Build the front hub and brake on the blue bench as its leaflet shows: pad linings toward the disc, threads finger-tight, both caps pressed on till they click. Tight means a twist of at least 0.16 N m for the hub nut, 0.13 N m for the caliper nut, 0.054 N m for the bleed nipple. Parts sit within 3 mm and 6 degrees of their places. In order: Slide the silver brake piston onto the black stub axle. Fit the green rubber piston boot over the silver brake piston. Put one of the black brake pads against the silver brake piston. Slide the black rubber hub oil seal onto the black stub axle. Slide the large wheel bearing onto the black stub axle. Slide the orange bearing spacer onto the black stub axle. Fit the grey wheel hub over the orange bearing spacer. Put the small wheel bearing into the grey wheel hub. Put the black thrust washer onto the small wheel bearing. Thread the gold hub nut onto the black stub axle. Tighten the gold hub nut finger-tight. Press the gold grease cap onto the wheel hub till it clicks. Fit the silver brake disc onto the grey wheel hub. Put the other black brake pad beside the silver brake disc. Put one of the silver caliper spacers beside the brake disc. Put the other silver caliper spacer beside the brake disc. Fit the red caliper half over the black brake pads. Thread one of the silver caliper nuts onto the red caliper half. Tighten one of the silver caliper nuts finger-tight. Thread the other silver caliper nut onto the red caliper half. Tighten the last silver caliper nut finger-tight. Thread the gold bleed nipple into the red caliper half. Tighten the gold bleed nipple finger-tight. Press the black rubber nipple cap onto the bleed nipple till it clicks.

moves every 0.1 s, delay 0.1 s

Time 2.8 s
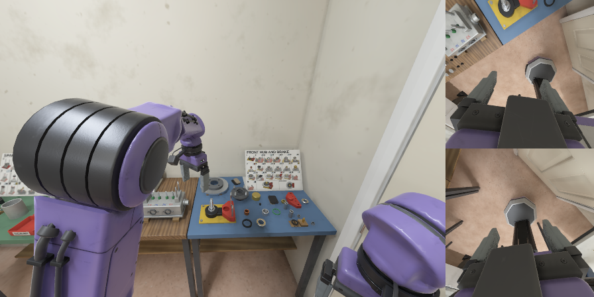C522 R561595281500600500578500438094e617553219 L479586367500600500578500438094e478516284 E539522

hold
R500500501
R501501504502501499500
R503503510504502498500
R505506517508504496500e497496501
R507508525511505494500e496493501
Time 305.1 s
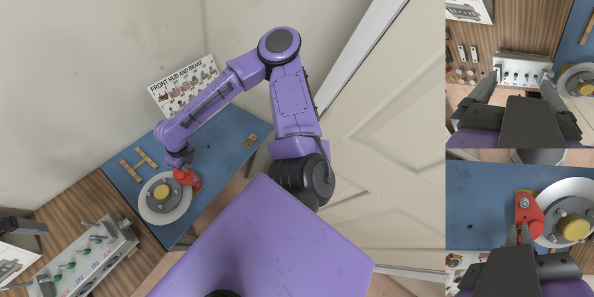C556 R469636317500600500440500420011e538543347 L384608251500600500570500572094e445506216 E454556

R500500500500569500500e493479489
R501500500500570500500
R501500500500570500500
R501500501500571499500e489476483
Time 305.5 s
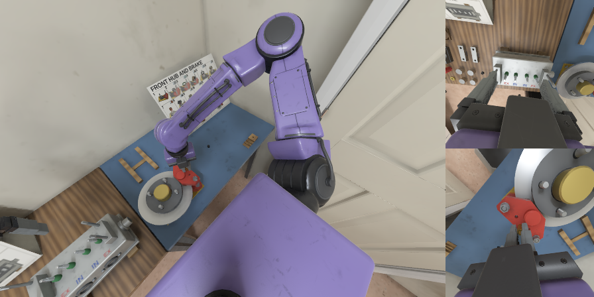C556 R469636317499600500401499486011e536536343 L384608251500600500570500572094e445506216 E454556

R501500501500571499500
R501500501500571499500
R501500501500570499500e485474477
R502500501500570499500
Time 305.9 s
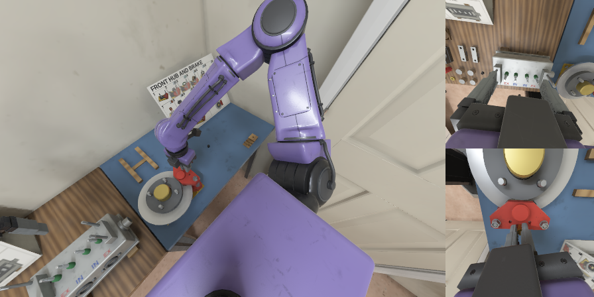C556 R469636317499600500422499562011e531527336 L384607251500600500570500572094e445506216 E454556

R502500500500570499500
R502500500500571499500e482476470
R502500500500571499500
R502500500500571499500
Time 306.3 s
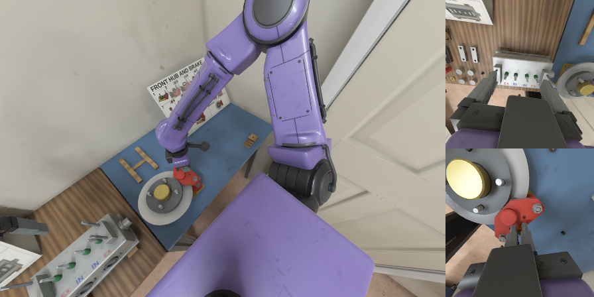C556 R469636317499600500491500600011e526520326 L384608251500600500570500572094e445506216 E454556

R502500500500570499500
R502500500500570499500e481484465
R502500500500570499500
R502500500500570499500
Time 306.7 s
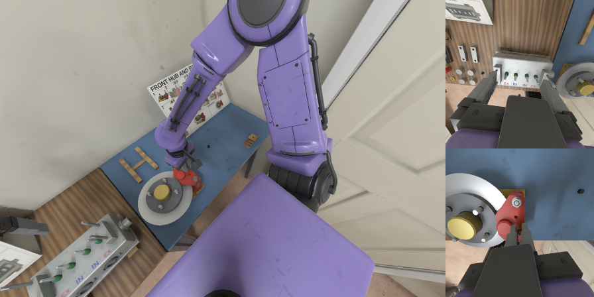C556 R469636317500600500565500576011e520514315 L384608251500600500570500572094e445506216 E454556

R502500499500571499500
R502500499500571499500e483493467
R502500499500571499500
R502500499500570500500
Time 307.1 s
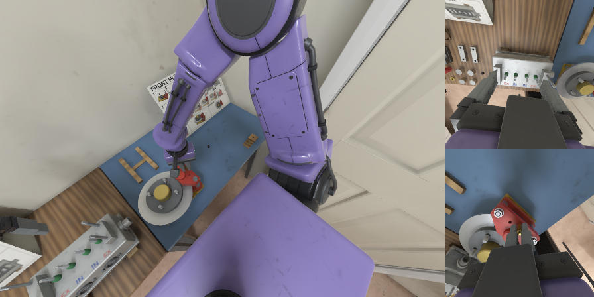C556 R469636317500600500600500505011e514511304 L384608251500600500570500572094e445506216 E454556

R501500499500570499500
R501500499500570499500
R501500499500558499500
R501500500501537500500
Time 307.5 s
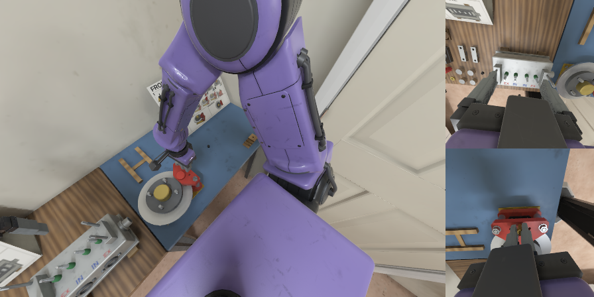C556 R469636317500600499574500433011e509511295 L384607251500600500570500572094e445506216 E454556

hold
hold
hold
hold
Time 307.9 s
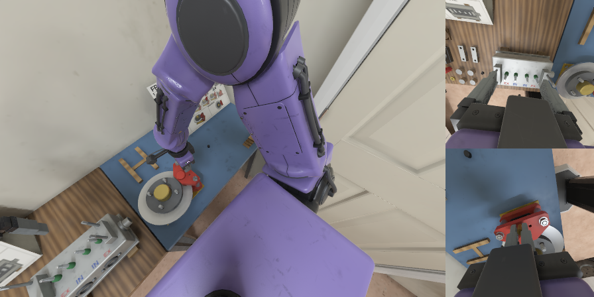C556 R469636317500600500564500423011e508511292 L384607251500600500570500572094e445506216 E454556

R500500500500500500514
R500500500500500500510e501500503
Re501500503
hold
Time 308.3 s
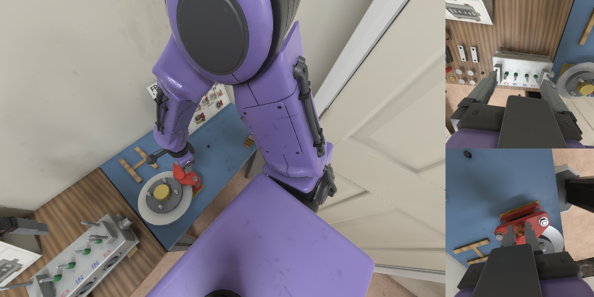C556 R469636317500600500564500423021e508511293 L384607251500600500570500572094e445506216 E454556

R500500500500488500500
R500500499500466500500
R500500499500446500500
R501500500500434500500
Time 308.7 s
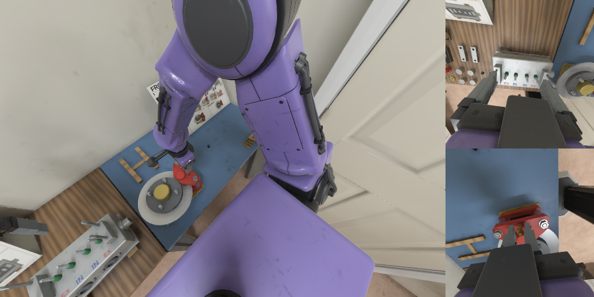C556 R469636317500600500583500444021e510511296 L384608251500600500570500572094e445506216 E454556

R501500501500431500500
R500500500501430500500e515503531
R500500500501430500500
R500500500501430500500
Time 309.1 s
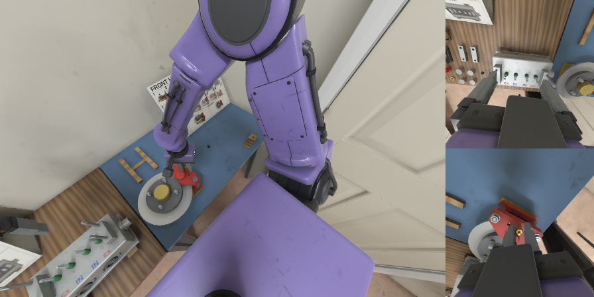C556 R469637317500600500598500521021e515512306 L384608251500600500570500572094e445506216 E454556

R500500500500430500500
R500500500500430500500
R500500500500430500500e519514536
R500500500500430500500
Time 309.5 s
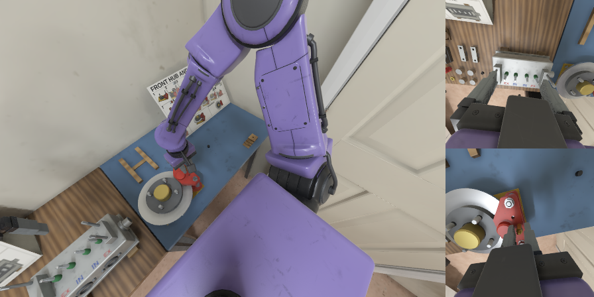C556 R469637317500600500553500585021e520515317 L384608251500600500570500572094e445506216 E454556

R500500500500430500500
R500500500500430500500
R500500500500430500500e519523533
R500500500500430501500
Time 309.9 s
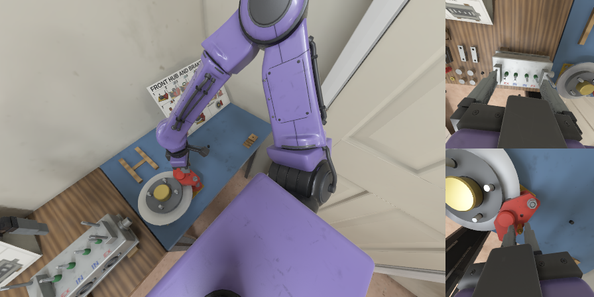C556 R469637317500600500475500597021e527521328 L384608251500600500570500572094e445506216 E454556

R500500500500430501500
R500500500501430501500e516526527
R500500500501430500500
R500500500501430500500
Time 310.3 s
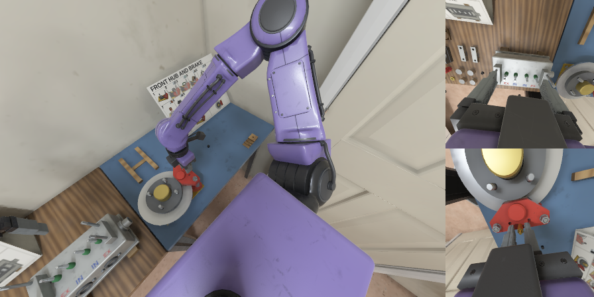C556 R469637317500600500413500549021e532530338 L384607251500600500570500572094e445506216 E454556

R500500500500430500500e513526520
R500500500500430500500
R500500500500430500500
R500500500500429501500e510524514
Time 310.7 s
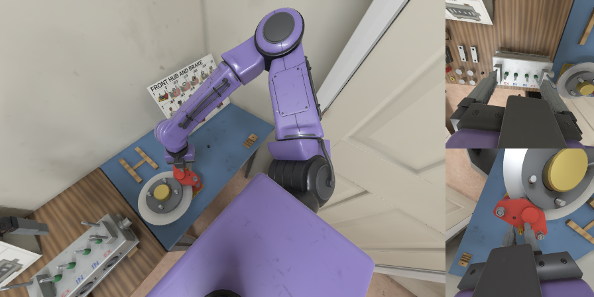C556 R469637317500600500404500472021e536538344 L384608251500600500570500572094e445506216 E454556

R500500500500429501500
R500500500500429501500e510524512
R500500500500442500500
R500500500500463500500
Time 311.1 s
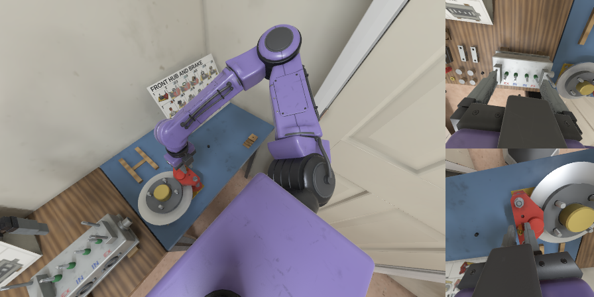C556 R469637317500600500453500412021e539545348 L384608251500600500570500572094e445506216 E454556

hold
hold
R500500499500500500487
hold
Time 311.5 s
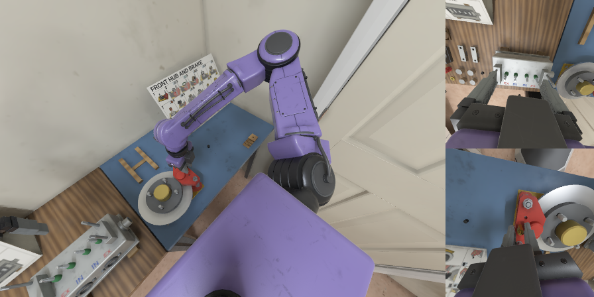C556 R469637317500600500466500406012e539546348 L384608251500600500570500572094e445506216 E454556

hold
hold
R501500500500512500496
R500500500500533500500
R500500500500554500500e496487494
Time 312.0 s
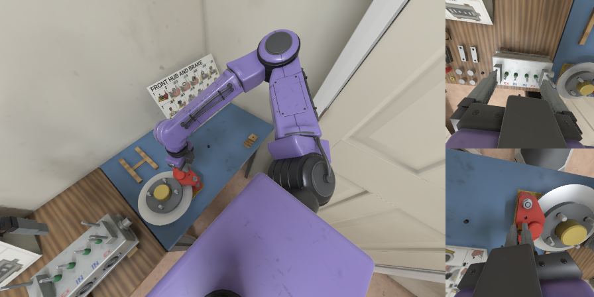C556 R469637317500600500460500408011e539545347 L384608251500600500570500572094e445506216 E454556

R500500500500565500500
R501500500500569500500
R501500500500570500500
R501500500500571499500e490476485
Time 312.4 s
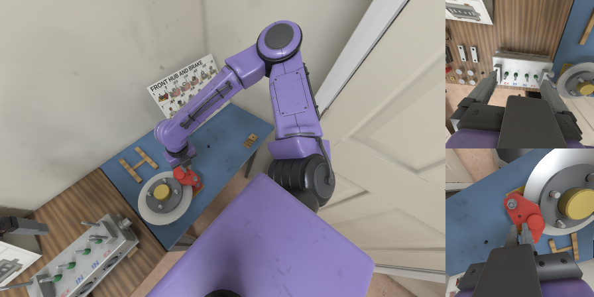C556 R469637317499600500410499457011e537539344 L384608251500600500570500572094e445506216 E454556

R501500500500571499500
R501500500499571499500
R501500500500570499500e487475480
R501500500500570499500
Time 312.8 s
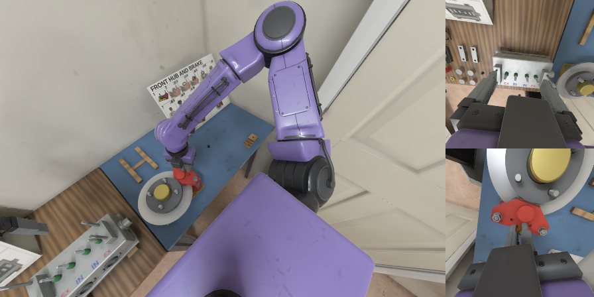C556 R469636317499600500407499536011e533530338 L384607251500600500570500572094e445506216 E454556

R502500500500570499500
R502500500500571499500e484474473
R502500500500571499500
R502500500500571499500
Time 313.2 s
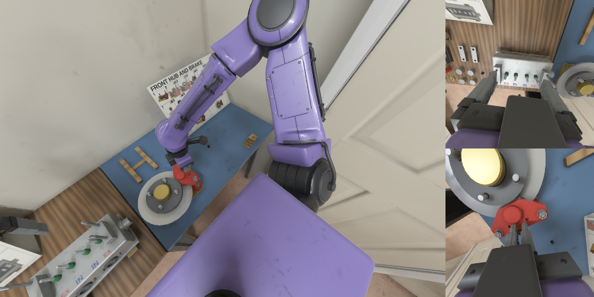C556 R469636317499600500461500592011e528522330 L384607251500600500570500572094e445506216 E454556

R502500500500570499500
R502500500500570499500e481481466
R502500500500570499500
R502500500500571499500
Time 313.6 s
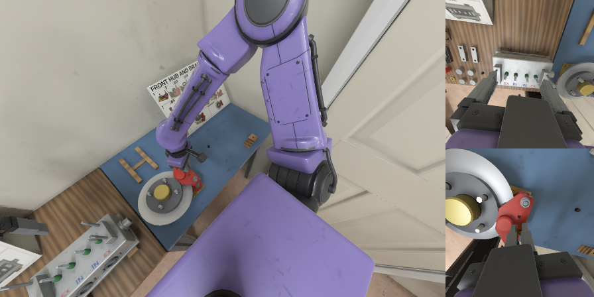C556 R469637317499600500539500592011e522516319 L384608251500600500570500572094e445506216 E454556

R502500500500571499500
R502500499500571499500
R502500499500570499500e483493468
R502500499500570500500
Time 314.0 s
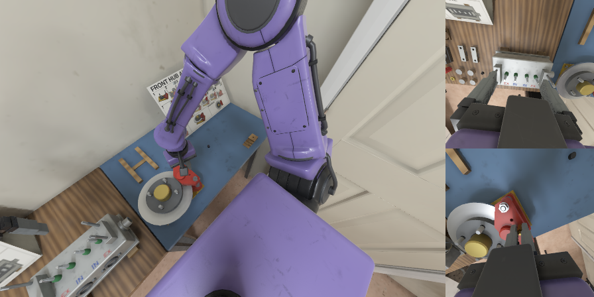C556 R469637317500600500594500535011e516512307 L384608251500600500570500572094e445506216 E454556

R502500499500570500500
R501500499500570499500
R501500499500570499500
R501500500500558499500
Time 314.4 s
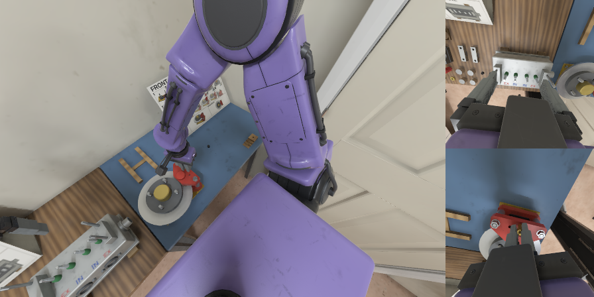C556 R469637317500600499590500457011e511511298 L384608251500600500570500572094e445506216 E454556

R501500500501537500500
hold
hold
hold
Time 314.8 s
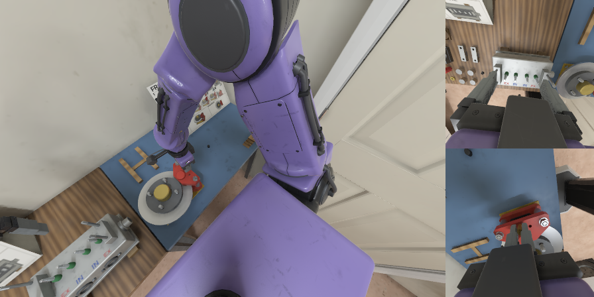C556 R469637317500600500564500423011e508511293 L384608251500600500570500572094e445506216 E454556

hold
R501500500500500499514
R501500500500500499510
hold
hold
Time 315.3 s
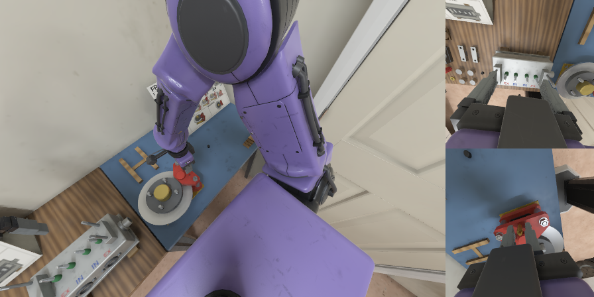C556 R470637317500600500564500423021e508511293 L384608251500600500570500572094e445506216 E454556

R499500500500489500500e504499508
R499500500500468500500
R500500500500449501500
R500500500500438501500
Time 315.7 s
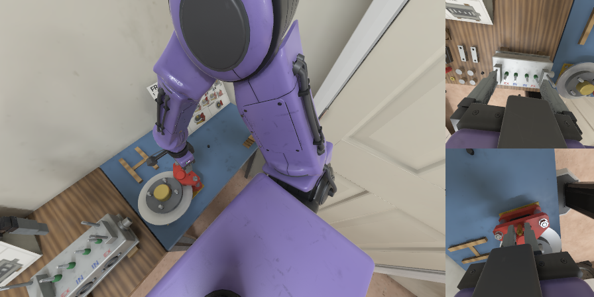C556 R469637317501600500577500437021e510511297 L384608251500600500570500572094e445506216 E454556

R501500500500435500500
R500500499500434500500
R500500500500434500500e515504530
R500500500500433500500
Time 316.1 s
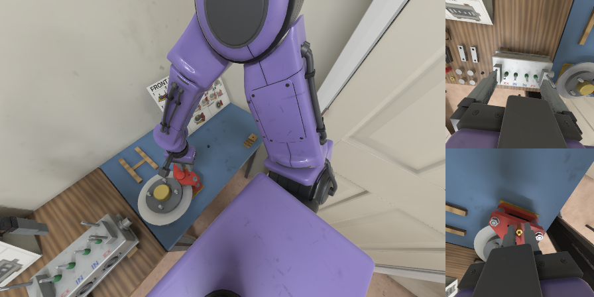C556 R469637317500600500600500505021e514512306 L384607251500600500570500572094e445506216 E454556

R500500500500433500500e517508533
R500500500501434500500
R500500500500434500500
R500500500500434500500e518514534
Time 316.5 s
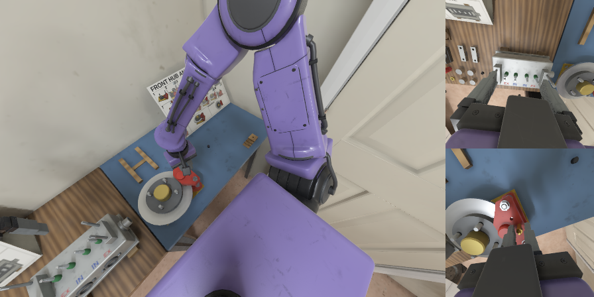C556 R469637317500600500568500573021e520514316 L384608251500600500570500572094e445506216 E454556

R500500500500434500500
R500500500500434500500
R500500500500434501500e519521532
R500500500500434501500
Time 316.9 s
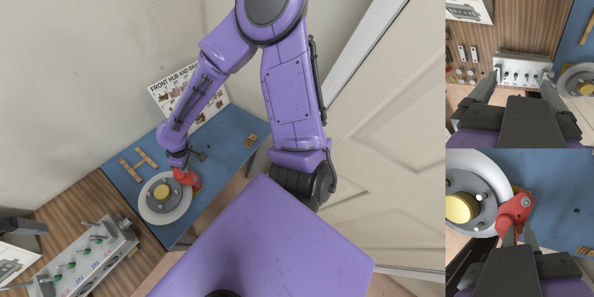C556 R469637317500600500499500600021e526520327 L384608251500600500570500572094e445506216 E454556

R500500500501434501500e518524530
R500500500501434500500
R500500500501434500500
R500500500500434500500e514525522
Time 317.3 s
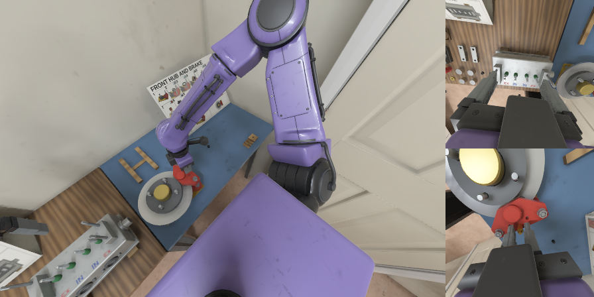C556 R469637317500600500430500572021e531528336 L384608251500600500570500572094e445506216 E454556

R500500500500433500500
R500500500500433500500
R500500500500445500500e510520514
R500500500500465501500
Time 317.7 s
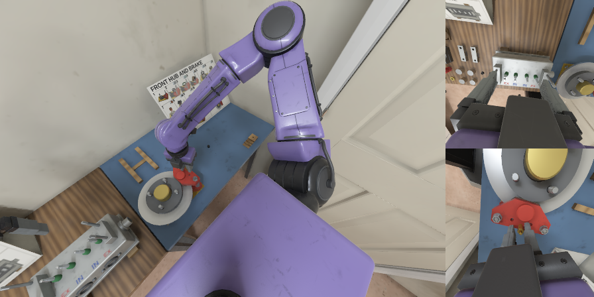C556 R469637317500600500400500504021e535536342 L384608251500600500570500572094e445506216 E454556

hold
hold
R500500500500500500487
hold
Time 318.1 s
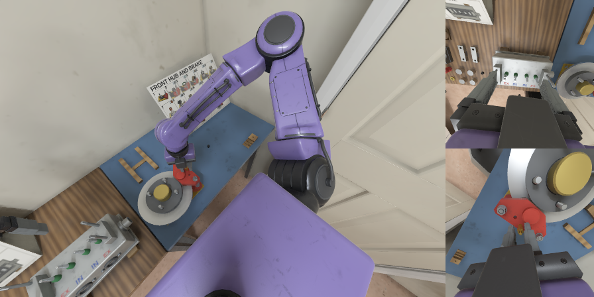C556 R469637317499600500402499482020e536538344 L384607251500600500570500572094e445506216 E454556

R501500500
hold
R501500500500512500496
R501500500500534499500
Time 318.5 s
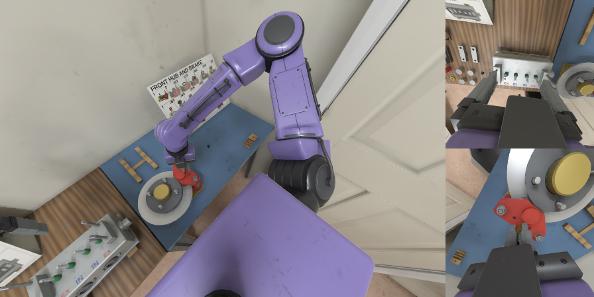C556 R469636317499600499401499485011e536537343 L384607251500600500570500572094e445506216 E454556

R501500500500555499500e491480487
R501500500500567499500
R501500500500571499500
R501500500500572499500e485474477
